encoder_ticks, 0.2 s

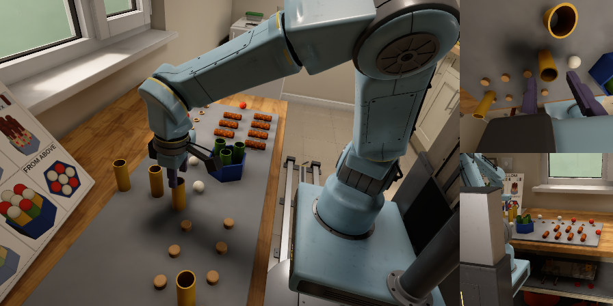R joints 113 -33 120 110 15 67 -26, 473 184 111, 1 0 -100, 0 -100 0, 44. Torso joints 429. Base. Camera 290 569 495, 15 -80 -59, -97 -24 8
3331,1674,3413,3297,2223,2808,1749,44,429,0,0,2048

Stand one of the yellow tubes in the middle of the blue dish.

3339,1664,3420,3308,2244,2789,1741,44,429,0,0,2048
